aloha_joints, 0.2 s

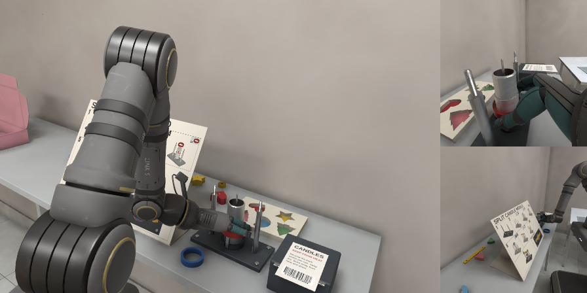R joints 1 32 11 135 78 -67 42, 440 -107 864, 72 -30 -63, -29 -95 12, 69, tips 13 -1 105, 18 81 106, 4 80 106. Torso joints 526. Base. Camera -195 -219 1313, 91 22 -36, 26 -96 7
[0.010, 0.555, 0.190, 2.353, 1.369, -1.163, 0.736, 0.86, 0.013, -0.001, 0.105, 0.018, 0.081, 0.106, 0.004, 0.080, 0.106, 0.526, 0.000, 0.000, 0.000]

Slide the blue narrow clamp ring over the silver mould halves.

[-0.011, 0.423, 0.237, 2.461, 1.464, -1.173, 0.706, 0.84, 0.013, -0.001, 0.105, 0.018, 0.080, 0.106, 0.004, 0.078, 0.106, 0.526, 0.000, 0.000, 0.000]
